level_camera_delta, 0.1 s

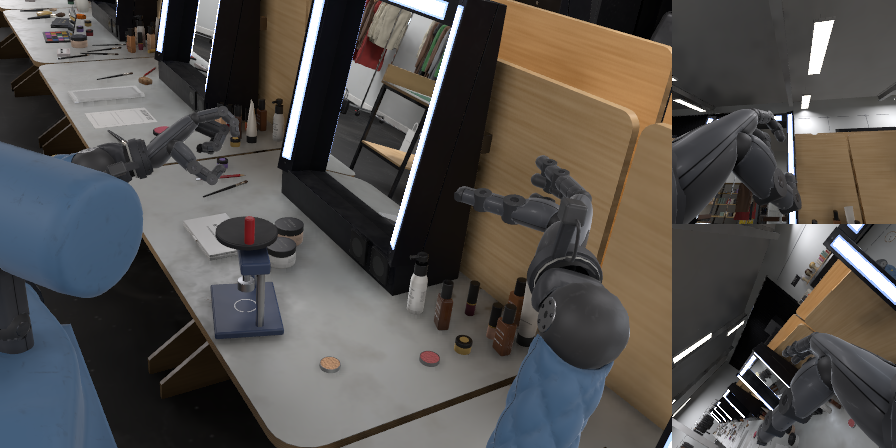R 210 306 698, -56 -4 83, 83 -3 56, 96, tips 17 -13 122, 29 106 123, 6 107 125, -18 107 121. L -138 447 1076, 94 33 1, -27 79 -55, 30, tips 17 -15 108, 27 -78 109, 6 -44 74, -13 -41 67. Camera 822, 3 47 88, 100 -7 0

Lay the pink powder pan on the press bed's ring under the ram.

R500500500500500500500 L538532493516501509500t500500500i500500500m500501501r500500500
